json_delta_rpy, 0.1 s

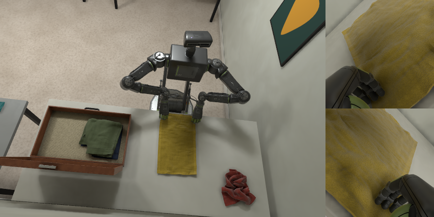R 363 -123 17, 0 -1 -100, 99 15 0, 37, tips 15 21 124, 21 73 125, 4 73 125, -13 74 121, -28 75 109. L 367 113 19, 0 0 -100, -99 13 0, 37, tips 15 -21 124, 21 -73 125, 4 -73 125, -13 -74 122, -28 -76 109. Base. Camera 1045 -246 1516, -44 6 -90, -7 99 10

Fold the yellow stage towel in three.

{"right": {"position": {"x": 0.0, "y": 0.0, "z": -0.9}}, "left": {"position": {"x": -0.2, "y": 0.0, "z": -1.2}, "grip": 0.39}}
